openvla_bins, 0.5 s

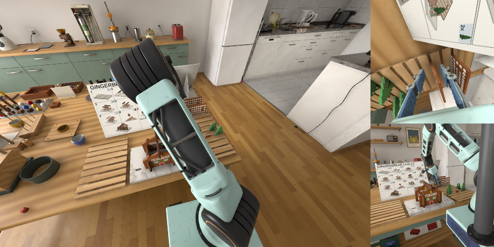R 5 -76 798, 36 44 82, -30 -78 55, 46. Base. Camera 1387, 0 -70 -72

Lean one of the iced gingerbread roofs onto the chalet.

128 129 128 130 127 127 0 128 128 128
